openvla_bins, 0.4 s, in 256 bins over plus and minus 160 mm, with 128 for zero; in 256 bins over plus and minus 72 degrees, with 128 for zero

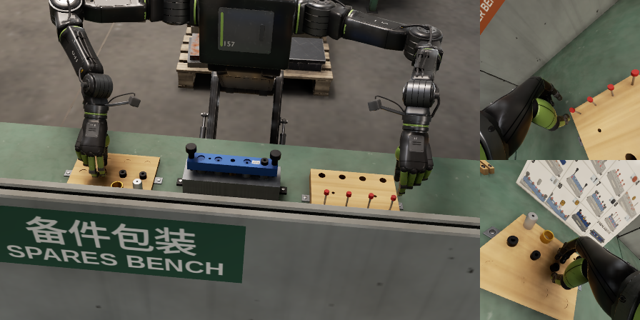R -378 20 1479, -5 73 68, -8 68 -73, 27, tips 16 25 125, 24 67 125, 6 68 125, -10 40 66, -21 39 59. L 390 59 1320, -4 74 67, 8 -67 74, 20, tips 15 -22 125, 15 -72 125, 6 -43 75, -10 -40 66, -22 -39 60. Base. Camera 1869, 4 -73 -68

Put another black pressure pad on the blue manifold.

128 131 132 128 128 128 68 128 130 128 128 126 128 128 126 128 128 128 128 128 128 128 128 128 128 128 128 128 54 128 128 128 128 128 128 128 128 128 128 128 128 128 128 128 128 128 128
